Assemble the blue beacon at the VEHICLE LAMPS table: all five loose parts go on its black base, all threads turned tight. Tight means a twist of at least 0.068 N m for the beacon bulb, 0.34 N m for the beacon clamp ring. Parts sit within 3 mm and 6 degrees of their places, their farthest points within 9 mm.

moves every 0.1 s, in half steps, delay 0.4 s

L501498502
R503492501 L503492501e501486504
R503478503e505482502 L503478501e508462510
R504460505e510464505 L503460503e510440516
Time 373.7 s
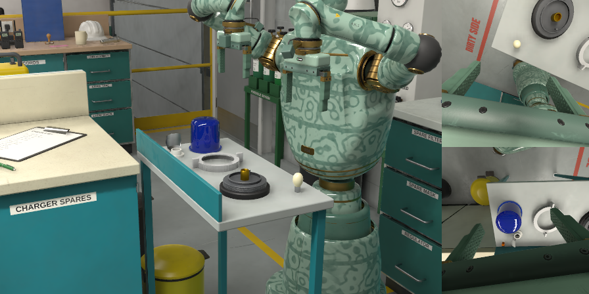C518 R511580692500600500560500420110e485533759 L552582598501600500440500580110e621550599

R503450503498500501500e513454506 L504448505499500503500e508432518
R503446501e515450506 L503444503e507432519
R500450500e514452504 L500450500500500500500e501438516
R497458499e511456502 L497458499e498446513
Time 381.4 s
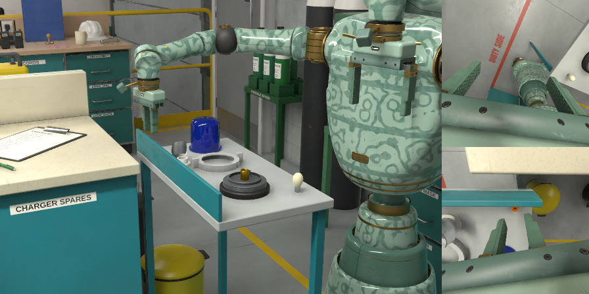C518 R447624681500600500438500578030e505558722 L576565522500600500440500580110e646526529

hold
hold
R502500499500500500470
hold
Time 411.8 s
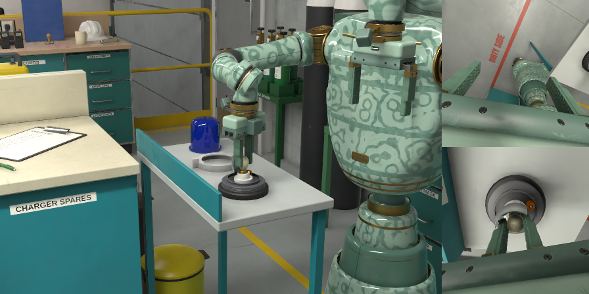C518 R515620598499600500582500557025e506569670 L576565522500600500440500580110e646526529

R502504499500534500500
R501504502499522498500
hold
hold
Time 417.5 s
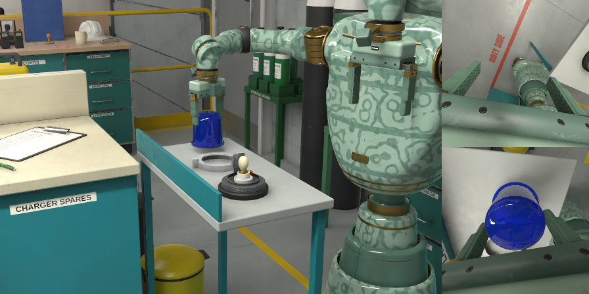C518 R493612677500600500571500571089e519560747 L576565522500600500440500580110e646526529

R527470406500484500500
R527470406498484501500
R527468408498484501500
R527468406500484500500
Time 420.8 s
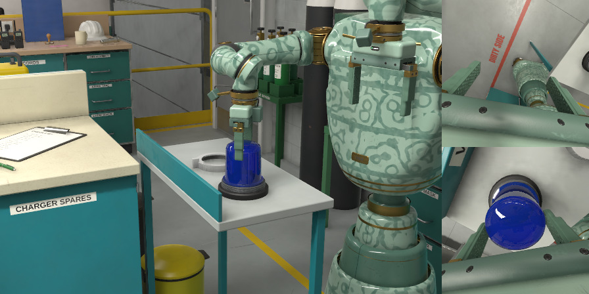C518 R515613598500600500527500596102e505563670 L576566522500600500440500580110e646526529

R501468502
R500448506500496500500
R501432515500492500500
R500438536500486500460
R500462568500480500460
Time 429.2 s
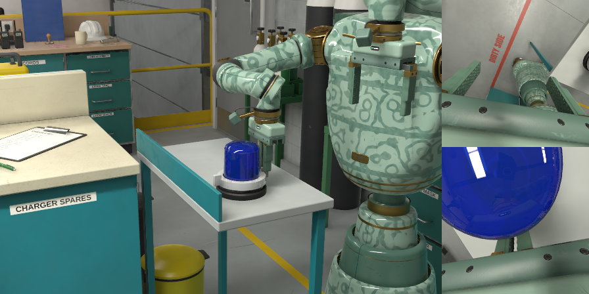C518 R531626602499600501479499598007e509577669 L576565522500600500440500580110e646526529

R454502453498612501500e518492466
R457502466498592501500e511492477
R466500480498566501500
R480500492498536501500
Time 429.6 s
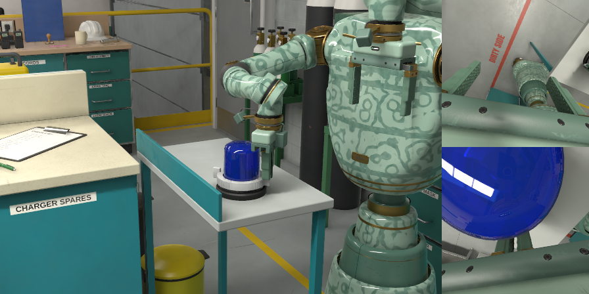C518 R528626587500600501561499579007e514575657 L576565522500600500440500580110e646526529

hold
R499500498
hold
hold
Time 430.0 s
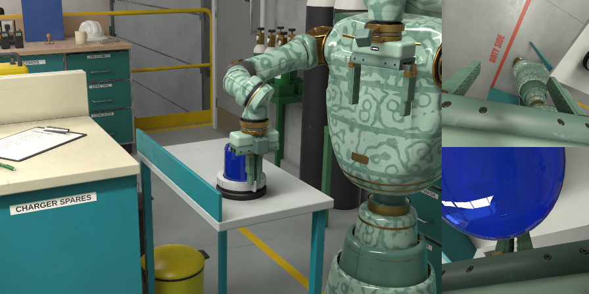C518 R520626581500600500595500531007e515574654 L576566522500600500440500580110e646526529

R500500500498500501516
hold
hold
hold
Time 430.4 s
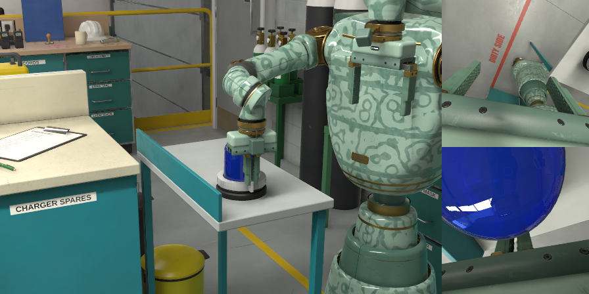C518 R519626581500600500596500529007e515574654 L576565522500600500440500580110e646526529

R502496499
R503484501
R503472503500496500500
R511478507500480500500
R523490511500460500500
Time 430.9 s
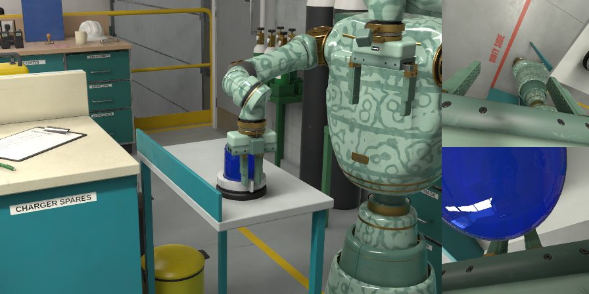C518 R519626581500600500596500529023e515574654 L576565522500600500440500580110e646526529

R538498523500432500500
R544498536500408500500
R541498545500396500500
R534500554502394499500
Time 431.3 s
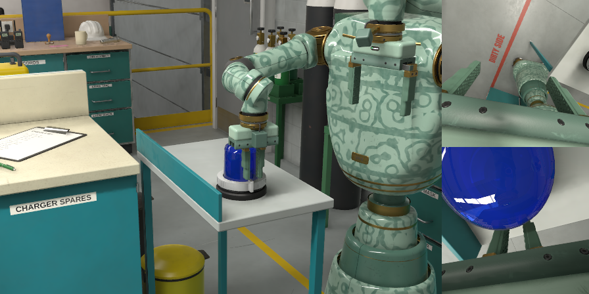C518 R522623582500600500590500543023e514571655 L576565522500600500440500580110e646526529

R523500560502394499500
R512498564500394500500
R499498564500394500500
R486500562502394499500
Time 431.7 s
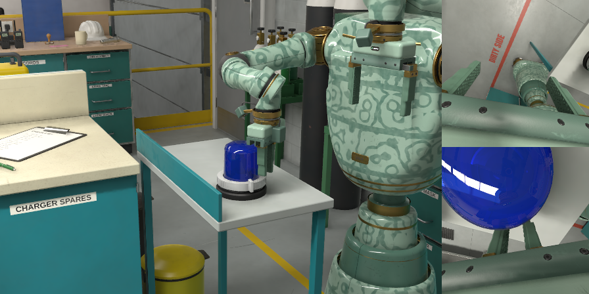C518 R531623593500600500529500596023e510568662 L576566522500600500440500580110e646526529

R473500556502394499500
R465498550500392500500
R456498543500392500500
R448498533500394500500
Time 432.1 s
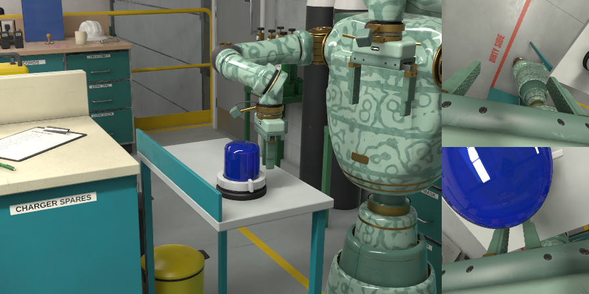C518 R529623606500600500452500588023e505562673 L576565522500600500440500580110e646526529

R443500520500394500500
R442500510500398500500
R452500502500418500500
R467500497500442500500
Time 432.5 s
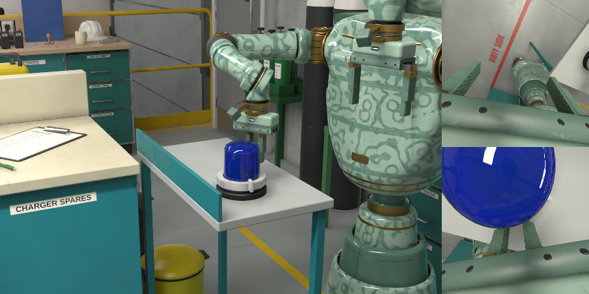C518 R520622614500600500407500536023e502556684 L576565522500600500440500580110e646526529

R484512497500468500500
R497522499501492502500
R511518502501518502500
R527506505500542500478
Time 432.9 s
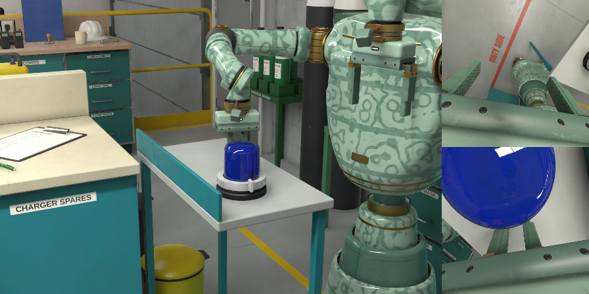C518 R510623614500600500404500473023e502553686 L576565522500600500440500580110e646526529

R543498502500570500500
R556500496500592500500
R559502486500602500500
R557504476500606500500
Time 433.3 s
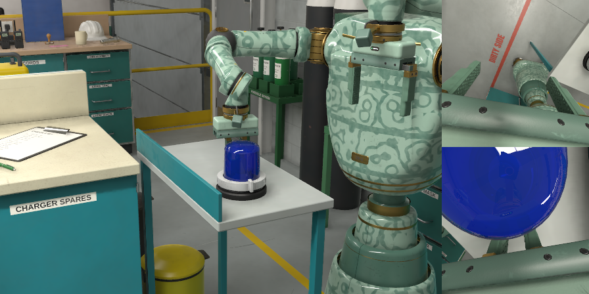C518 R512626615500600500401500486008e502555685 L576566522500600500440500580110e646526529

R553506463499606498500
R545506453499606498500
R534506446499606498500e520542447
R523506439499606498500
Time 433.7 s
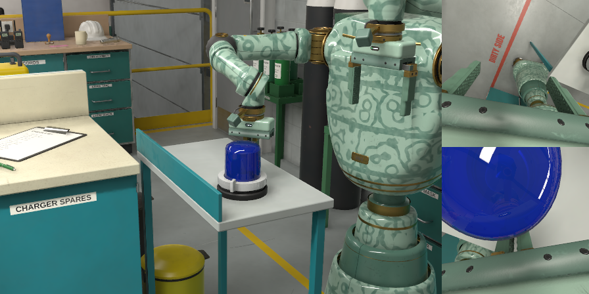C518 R525626611499600500423499564007e502560681 L576565522500600500440500580110e646526529

R510506437499604498500
R497506436497604499500
R485506438497604499500
R473506442497604499500
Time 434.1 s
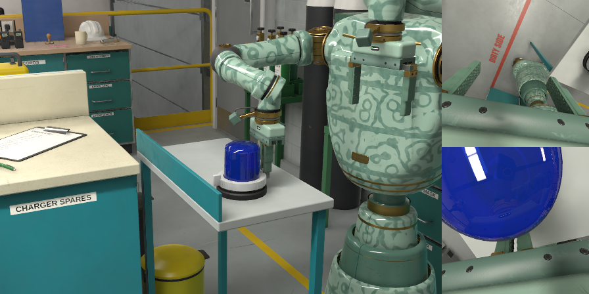C518 R531626601499600501484499599007e506567669 L576565522500600500440500580110e646526529

R461504450498604501500
R456504458498600501500
R460502471498580501500
R469502483498556501500
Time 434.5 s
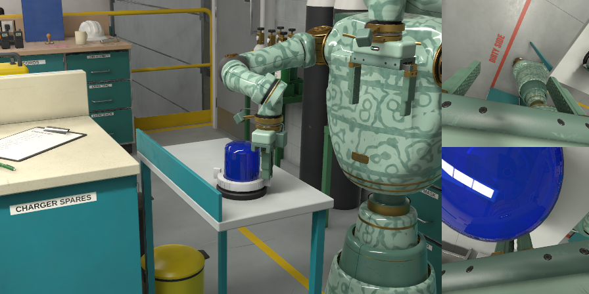C518 R527627587500600501566499575007e512571659 L576565522500600500440500580110e646526529

R482502491498532501500
hold
hold
hold
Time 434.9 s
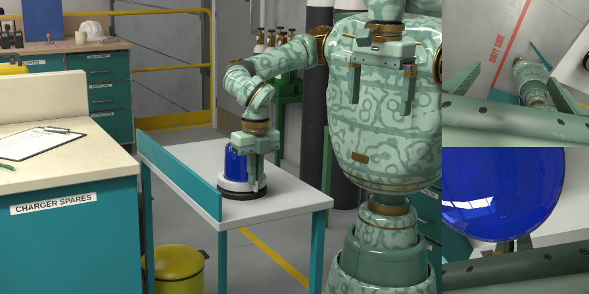C518 R520627582500600501594500533007e515573654 L576565522500600500440500580110e646526529

R500500500500500500500
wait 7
R500498500500500500516
hold
hold
hold
R501496502
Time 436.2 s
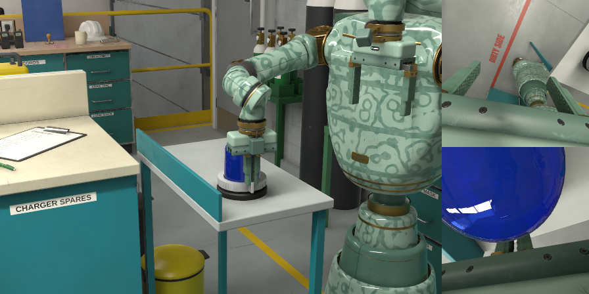C518 R519627582500600501596500528007e515573654 L576565522500600500440500580110e646526529

R502486499498498501500
R504478499498494501500
R512482504500478500500
R524490513500456500500
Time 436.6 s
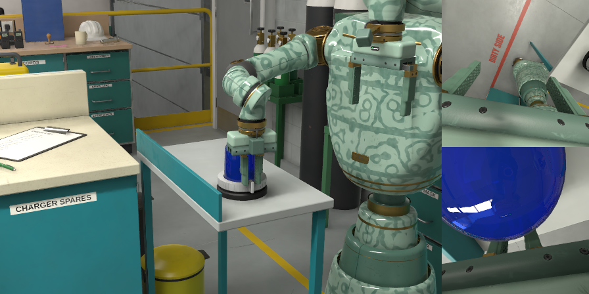C518 R519626582500600501596500528023e515573654 L576565522500600500440500580110e646526529

R538498525500428500500
R544500536500408500500
R539498546500398500500
R532498555500394500500
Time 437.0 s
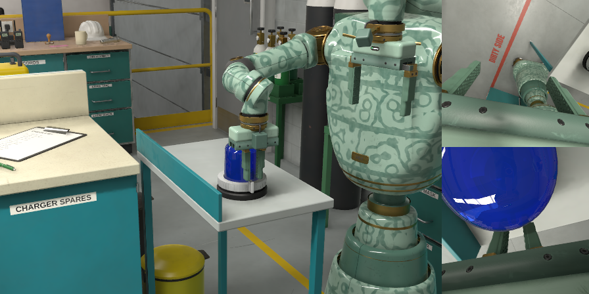C518 R522623582500600500590500544023e514571655 L576566522500600500440500580110e646526529

R524500562502392499500
R512500564502394499500
R496500563502394499500
R485498560500394500500
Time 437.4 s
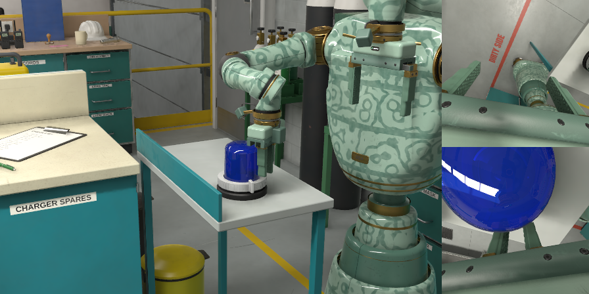C518 R530623592500600499536501593023e510568662 L576566522500600500440500580110e646526529

R473498556500394500500
R463498551502394499500
R453498542502394499500
R447500531499392498500
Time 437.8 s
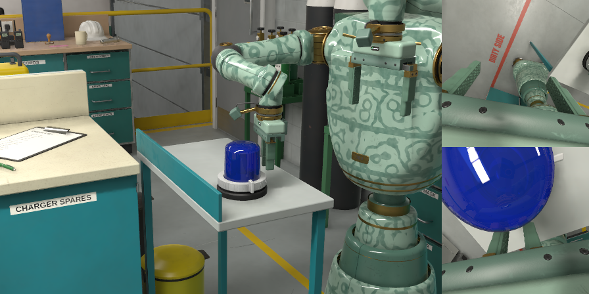C518 R530623605499600500458500591023e505562673 L576566522500600500440500580110e646526529

R443500518500394500500
R444498509500400500500
R456498501500420500500
R469502496500444500500
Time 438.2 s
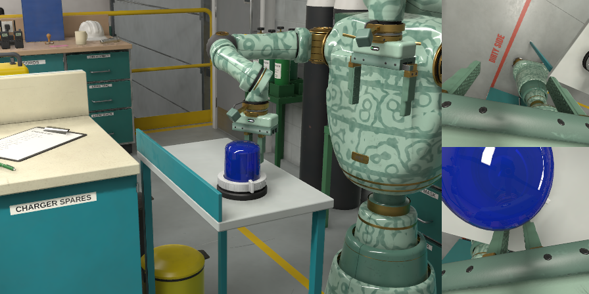C518 R520623614500600500406500534023e502556684 L576566522500600500440500580110e646526529

R484514497500472500500
R497522499498496501500
R514516504500522500500
R529504505500548500478
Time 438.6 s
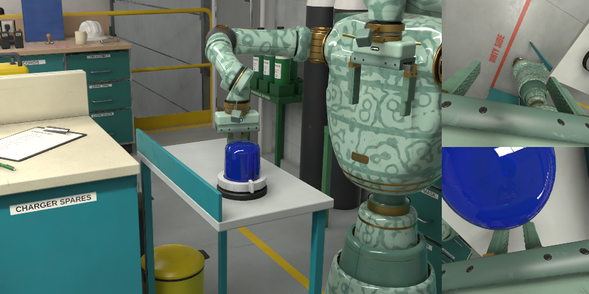C518 R510623615500600500403500475023e502553685 L576566522500600500440500580110e646526529

R547500501501576502500
R557500495501596502500
R562504483500606500500
R559506469499610498500
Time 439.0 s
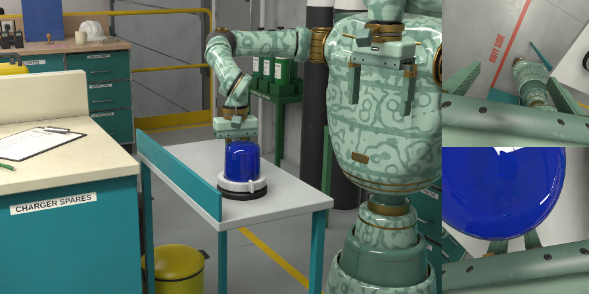C518 R512626615501600500401501488007e502555685 L576566522500600500440500580110e646526529

R551506459499610498500
R542506450499608498500
R530506441499608498500e521544444
R518508437499608498500
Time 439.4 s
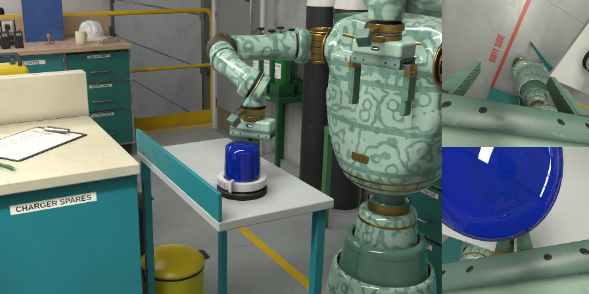C518 R524627611499600500421499561007e503560680 L576565522500600500440500580110e646526529

R505510435499608498500
R494512434497608499500
R483516445497598499500
R478520455497584499500
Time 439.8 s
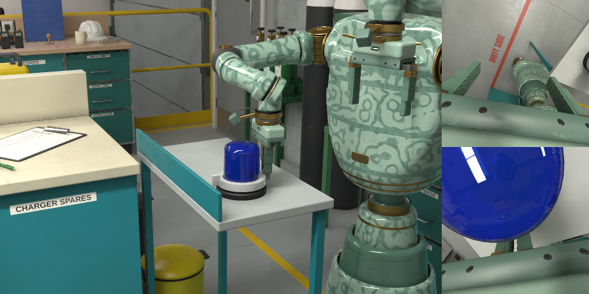C518 R531627598499600501502499600007e507568668 L576565522500600500440500580110e646526529

R477524465497570499500
R478524472499560498500
R475524477499556498500
R474524479499554498500
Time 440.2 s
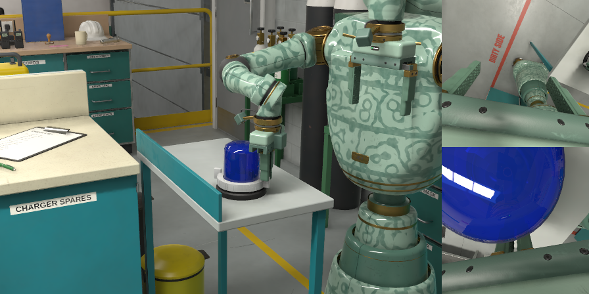C518 R527627587499600500565500576007e512572659 L576565522500600500440500580110e646526529

R471524483498550501500
R473524488498542501500
R481524494500524500500
hold
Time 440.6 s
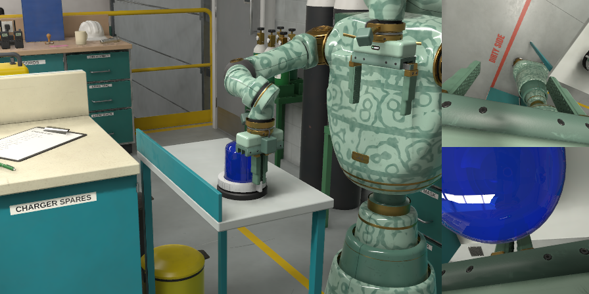C518 R523627583500600501588500547007e515573655 L576565522500600500440500580110e646526529

hold
hold
R494516500
R496508499500500500514
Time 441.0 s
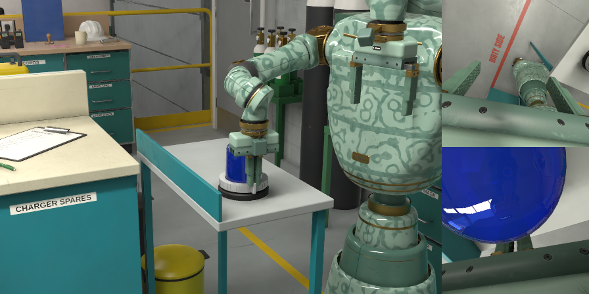C518 R521627581500600501596500529007e516574654 L577565522500600500440500580110e646526529

R498506501
hold
hold
R500496500
R500478500
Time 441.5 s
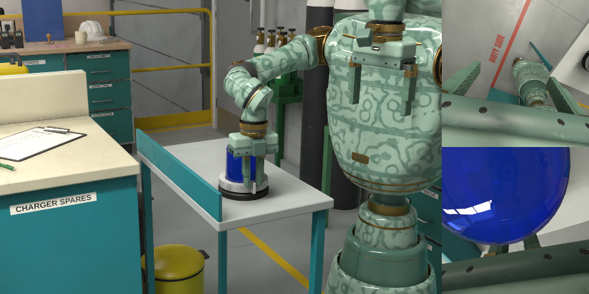C518 R520628581500600501596500529021e516574654 L576566522500600500440500580110e646526529

R500454500500500500540
R501426502500500500540
R503406503500500500540
R509398507500500500520
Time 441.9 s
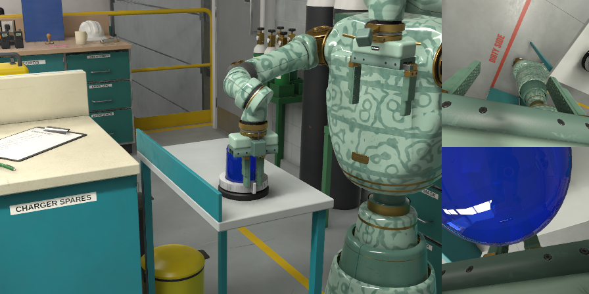C518 R520625581500600501596500529022e515573654 L576565522500600500440500580110e646526529

R513404512
R513424512
R510446509500500500500
R506474506
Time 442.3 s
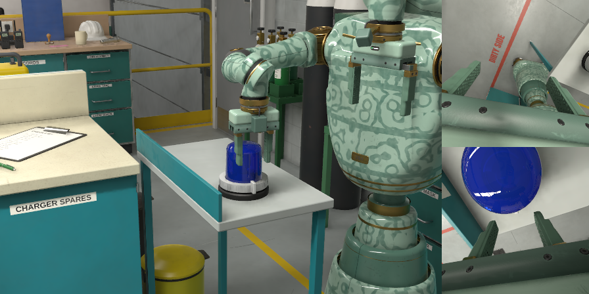C518 R521608582500600500596500529081e514562654 L576565522500600500440500580110e646526529

R501492504
hold
hold
R500500500
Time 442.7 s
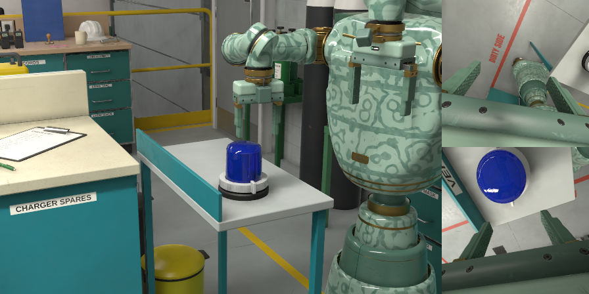C518 R523595584500600500596500529081e513554655 L576565522500600500440500580110e646526529

hold
hold
hold
hold
